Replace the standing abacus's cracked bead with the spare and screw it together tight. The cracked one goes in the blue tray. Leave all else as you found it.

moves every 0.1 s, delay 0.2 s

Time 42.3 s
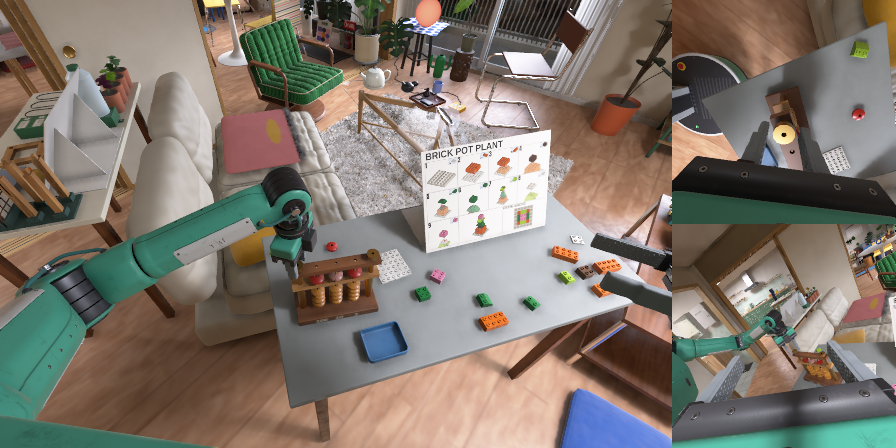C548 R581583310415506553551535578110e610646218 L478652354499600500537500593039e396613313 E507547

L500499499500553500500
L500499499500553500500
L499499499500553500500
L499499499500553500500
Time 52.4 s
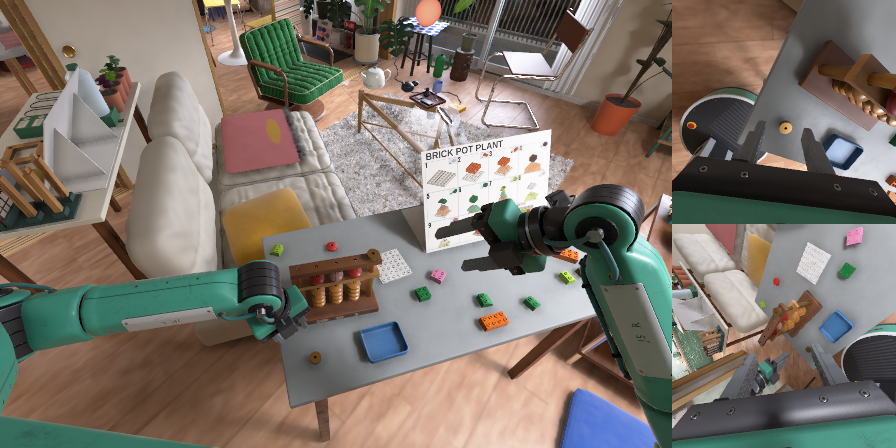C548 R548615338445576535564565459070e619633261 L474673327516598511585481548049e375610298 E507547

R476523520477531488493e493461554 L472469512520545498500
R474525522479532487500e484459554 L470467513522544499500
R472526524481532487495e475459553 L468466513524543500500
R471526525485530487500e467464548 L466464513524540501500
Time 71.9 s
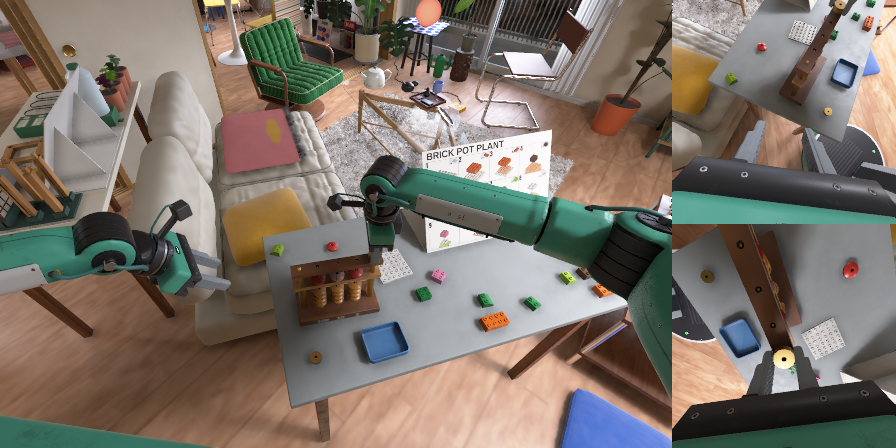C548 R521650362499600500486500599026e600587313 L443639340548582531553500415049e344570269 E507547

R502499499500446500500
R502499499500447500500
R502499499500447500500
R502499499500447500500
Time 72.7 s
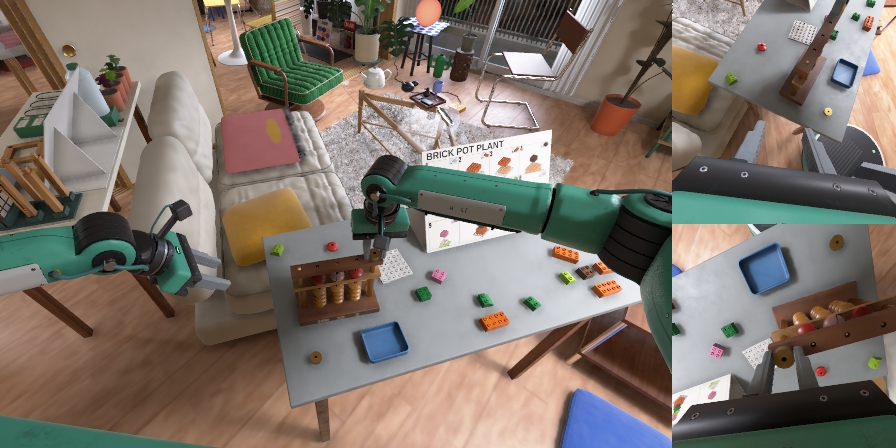C548 R521650362499600500401499483026e601580315 L443639340548582531553500415049e344570269 E507547

hold
hold
R501499500500500500513
hold
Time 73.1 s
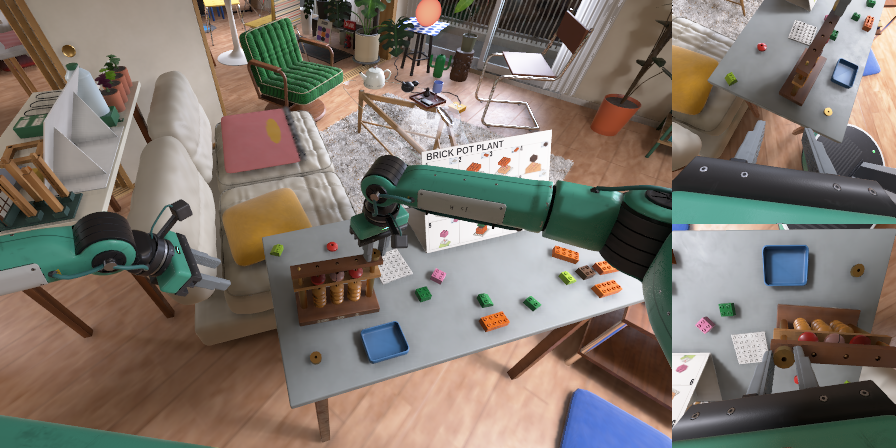C548 R521650362499600500410499457026e601579315 L442639340548582531553500415049e344570269 E507547

hold
hold
R501499498500504500500
R501499498500522500500
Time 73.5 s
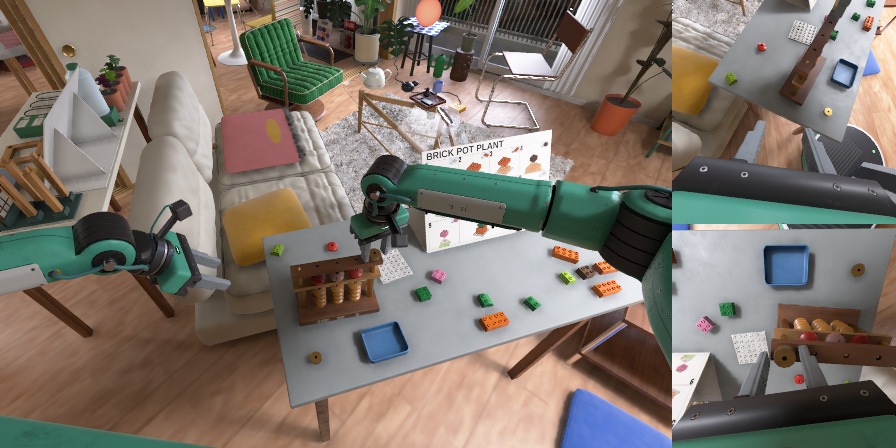C548 R521650362499600500410499457039e600579315 L442639340548582531553500415049e344570269 E507547

R501499499500542500500
R501499499500552500500
R501499499500553500500
R501500498501553500500
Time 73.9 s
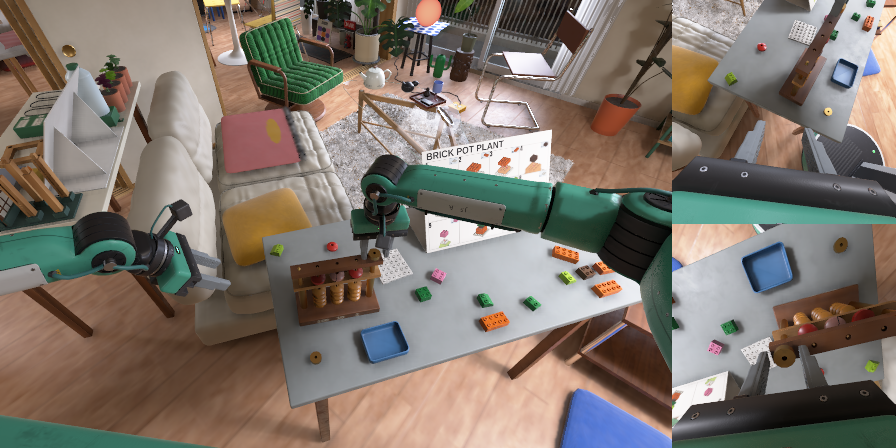C548 R521650362499600500400499498039e600580315 L442639340548582531553500415049e344570269 E507547

R500499499501553500500
R500499499500554500500
R501499499500553500500
R501499499500553500500
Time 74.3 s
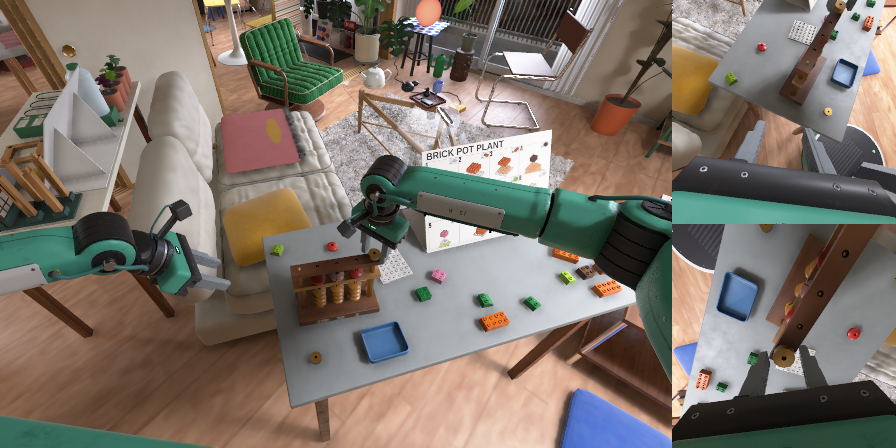C548 R521650362499600500429499571039e600583314 L442639340548582531553500415049e344570269 E507547

R501499498500553500500e498513497
R501500498500553500500
R501500499500554500500
R501499499501554500500
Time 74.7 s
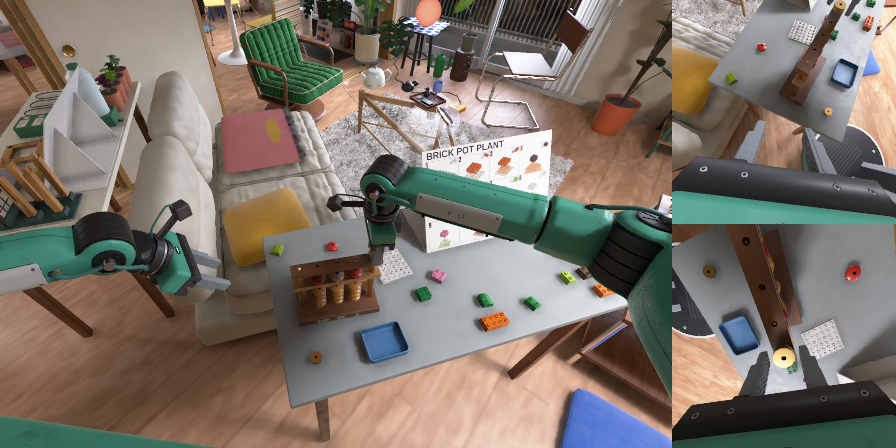C548 R521650362500600500502500600039e600587313 L442639340548582531553500415049e344570269 E507547

R500499499501553500500
R501499498500552500500
R501499499500553500500
R501499499500554500500
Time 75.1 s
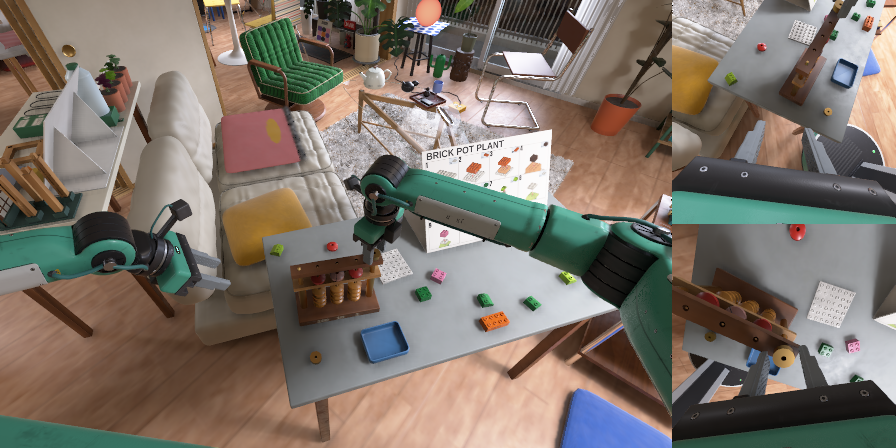C548 R521650362499600500573500568039e600591311 L442639340548582531553500415049e344570269 E507547

R500500499500554500500
R500499499500553500500
R501499498500553500500
R501499499501553500500
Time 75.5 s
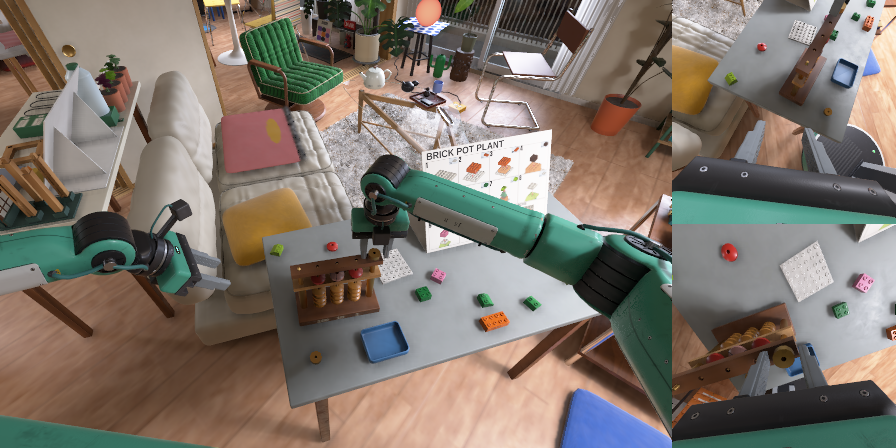C548 R521650362499600500600501494039e599596310 L442639340548582531553500415049e344570269 E507547

R501500499500553499500
R501499499500553500500
R501499499500554500500
R501499498500553500500
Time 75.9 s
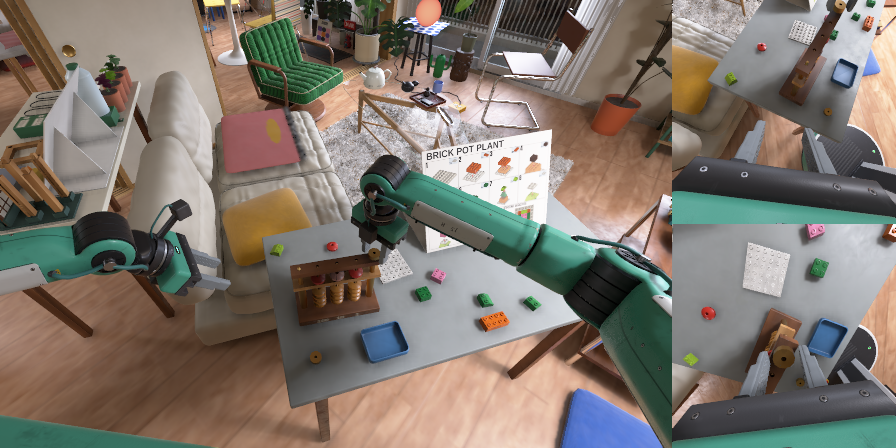C548 R521650362499600500565500424039e597601308 L442639340548582531553500415049e344570269 E507547

R500500498500549500500
R500499499500531500500
hold
hold
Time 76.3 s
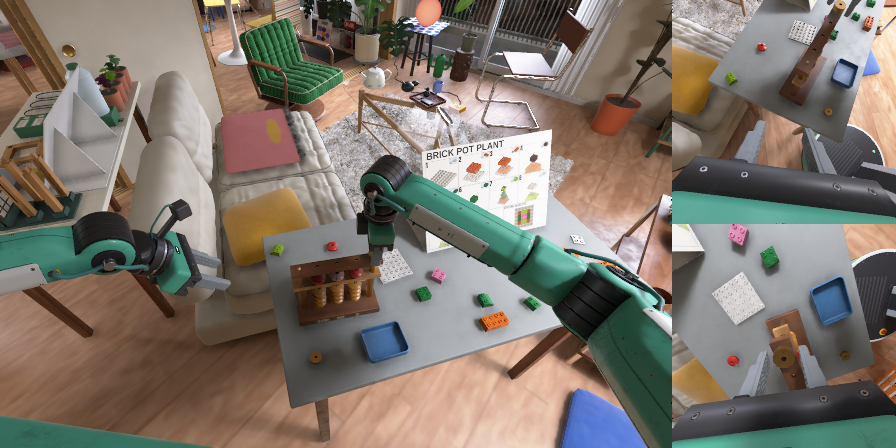C548 R521650362499600500497500400039e595607306 L442639340548582531553500415049e344570269 E507547

R501499499500500500461
hold
hold
hold
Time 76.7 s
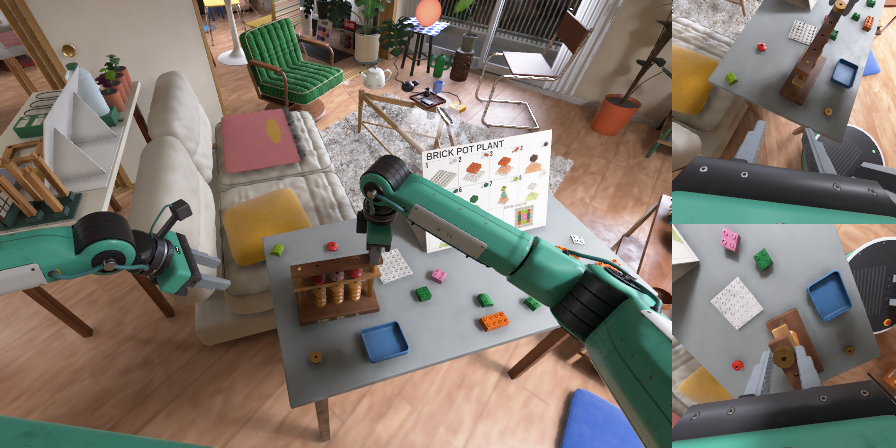C548 R521650362499600500492500400027e595608305 L442639340548582531553500415049e344570269 E507547

R501499499500496500500
R501499499500477500500
R501499499500458500500
R501499499500449500500
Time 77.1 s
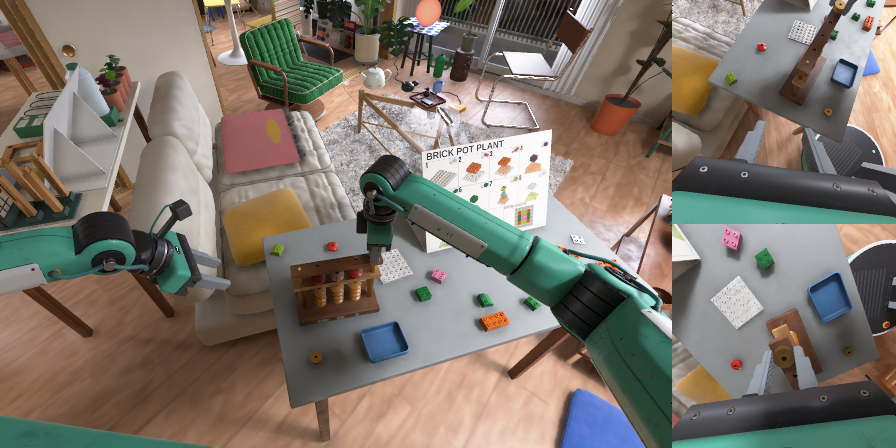C548 R521650362499600500499500400026e595608306 L442639340548582531553500415049e344570269 E507547

R501499499500447500500
R501499499500446500500
R501499499500446500500
R501499499500446500500
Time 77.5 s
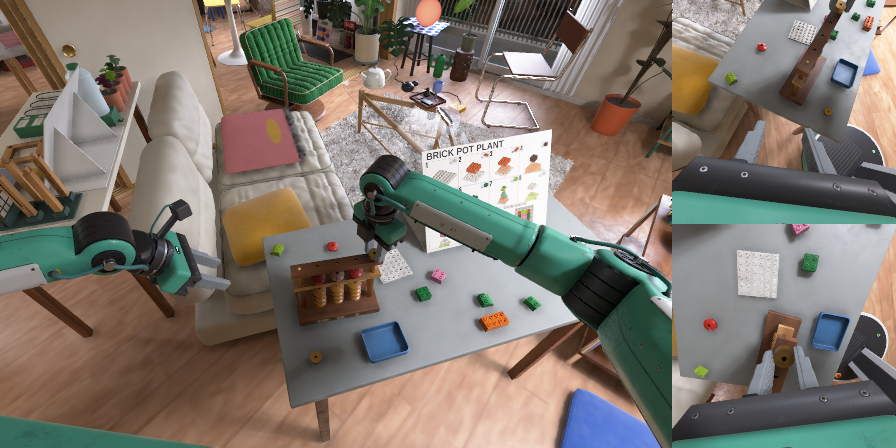C548 R521650362500600500568500427026e597602308 L442639340548582531553500415049e344570269 E507547

R501499499500447500500
R501499499500447500500
R501499499500447500500
R501499499500447500500
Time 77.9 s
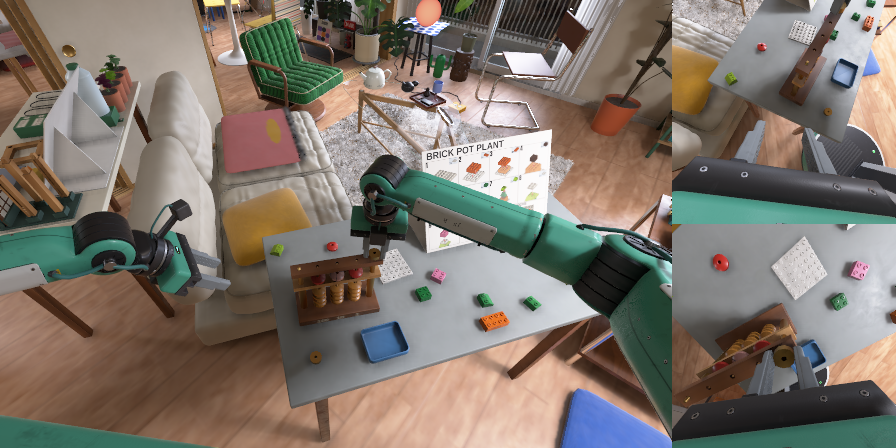C548 R521650362500600500600500499026e599596310 L442639340548582531553500415049e344570269 E507547

R501499499500446500500
R501499499500446500500
R501499499500447500500
R501499499500447500500e499494502
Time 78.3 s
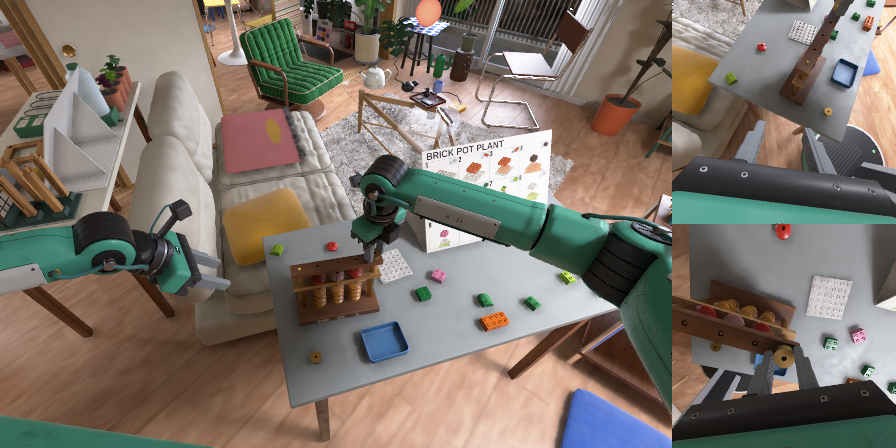C548 R521650362500600500570500572026e600591312 L442639340548582531553500415049e344570269 E507547

R501499499500446500500
R501499499500446500500
R501499499500447500500
R501499499500447500500
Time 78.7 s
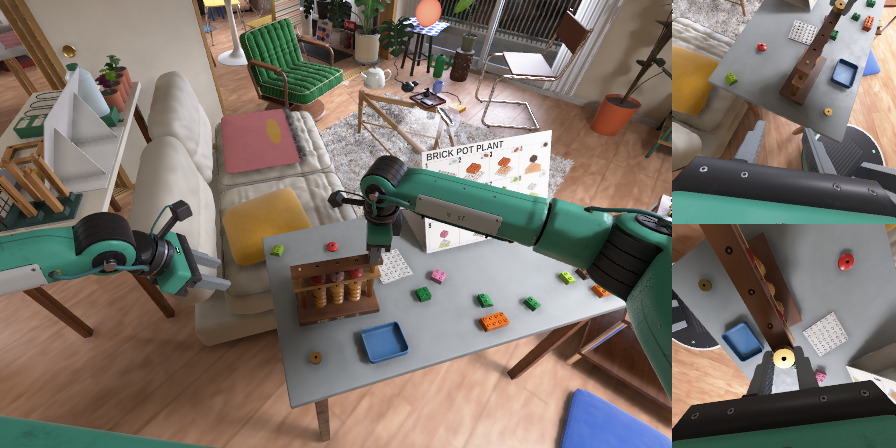C548 R521650362499600500497500600026e600588312 L442639340548582531553500415049e344570269 E507547

R501499499500446500500
R501499499500446500500
R501499499500447500500
R501499499500447500500
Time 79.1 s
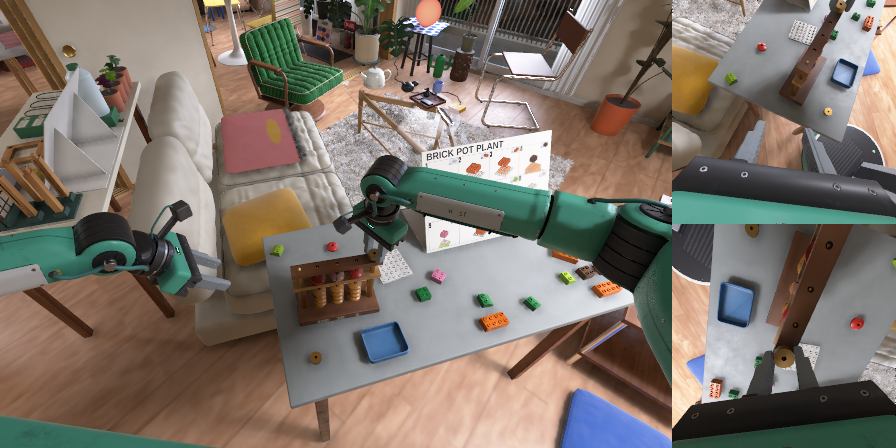C548 R521650362499600500426499567026e601584314 L442639340548582531553500415049e344570269 E507547

R501499499500447500500
R501499499500447500500
R501499499500450500500
R501499499500468500500
